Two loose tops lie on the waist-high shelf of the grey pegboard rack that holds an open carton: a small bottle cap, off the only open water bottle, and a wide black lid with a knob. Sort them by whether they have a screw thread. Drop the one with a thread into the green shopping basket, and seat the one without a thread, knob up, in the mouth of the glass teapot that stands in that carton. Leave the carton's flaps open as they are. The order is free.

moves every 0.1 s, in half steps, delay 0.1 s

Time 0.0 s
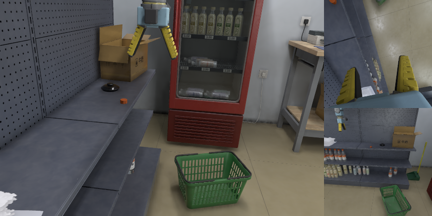C522 R499537431500600500599500486092e511464486

hold
B500504498
B500513493
B500526486
B500539480
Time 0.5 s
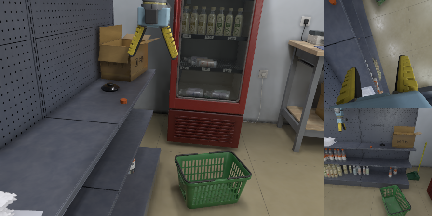C522 R500537431500600500599500484092e513464486

B499549475
B497556471
B496560468
B495561467
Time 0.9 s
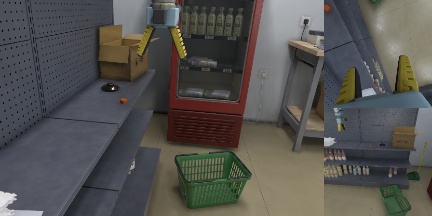C522 R508537432500600500597500475092e525464486

B494559468
B493555471
B492547475
B493538480
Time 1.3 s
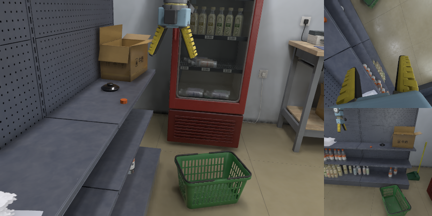C522 R515537435500600500594500467092e537464487

B495526486
B497513492
hold
hold
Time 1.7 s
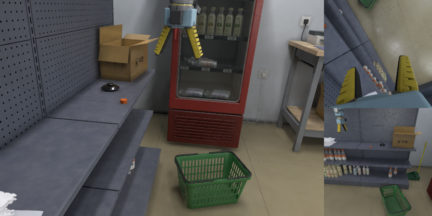C522 R517537436500600500593500464092e541464488

hold
hold
hold
R495508512502494500460
R488520529502488500460
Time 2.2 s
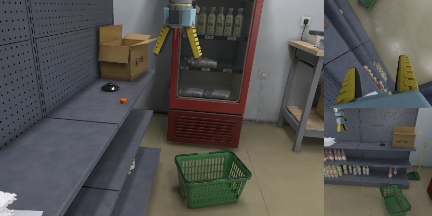C522 R517537436500600500594500465092e541465488

R478536552504480498460
R471548570508472497470
R462546579508466499500
R458550585508464499500
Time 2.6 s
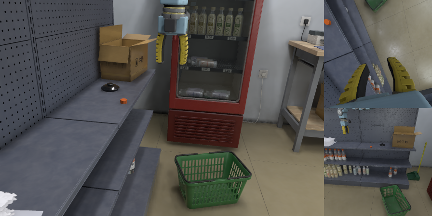C522 R512545449501600504598500482049e538476497

R453546590510464499500
R451542590510464499500
R451538590510464501500
R447534590510464503500
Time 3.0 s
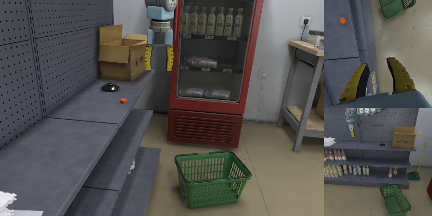C522 R501555469499599510600500510049e534487509

R447532590510462501500
R445528589508462503500
R441524587508464505500
R445528593510464503500
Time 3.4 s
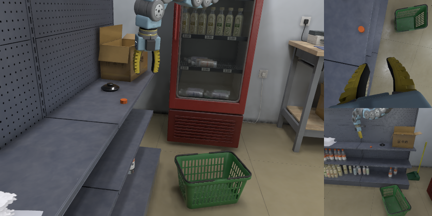C522 R489561488493598516593500538049e530495522

R443524589508464505500
R443522591508464505500
R445522593508462505500
R441520589507462508500
